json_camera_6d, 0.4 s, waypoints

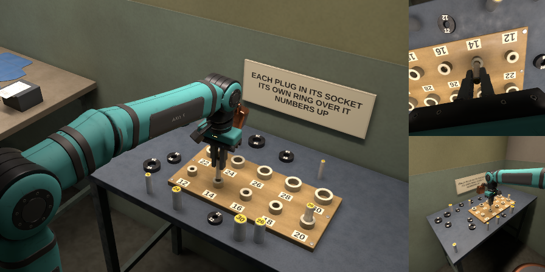R 40 76 1187, 0 82 57, -85 -30 43, 14. Camera 830, 0 -82 -58
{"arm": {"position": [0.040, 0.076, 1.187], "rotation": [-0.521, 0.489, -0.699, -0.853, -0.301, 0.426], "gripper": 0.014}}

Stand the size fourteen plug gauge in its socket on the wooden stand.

{"arm": {"position": [0.040, 0.087, 1.196], "rotation": [-0.521, 0.489, -0.699, -0.853, -0.301, 0.426], "gripper": 0.011}}
